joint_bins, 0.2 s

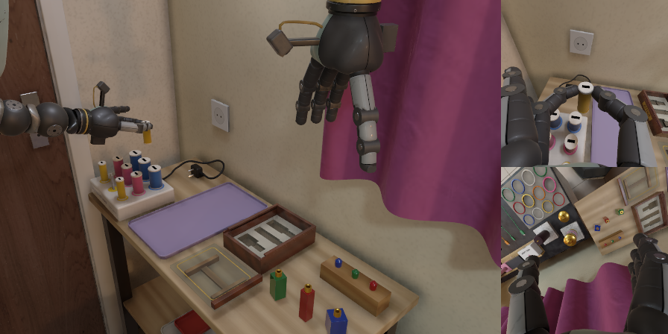R joints 120 22 -118 100 -69 25 76, 529 -110 452, 0 0 -100, 0 100 0, 126, tips 0 -75 145, 23 74 147, 0 74 147, -23 74 147. L joints -56 2 26 121 5 0 119, 294 506 242, 84 44 -31, 48 -88 6, 15, tips 0 18 144, 23 -89 140, 0 -14 146, -23 -84 143. Torso joints 925. Base. Camera 283 -573 673, 24 85 -47, 96 -27 0

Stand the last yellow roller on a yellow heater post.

128 128 128 128 128 128 128 255 128 128 128 128 128 128 128 128 128 128 128 128 116 124 133 114 129 159 126 0 128 128 128 128 128 128 128 127 128 128 128 128 128 128 128 128
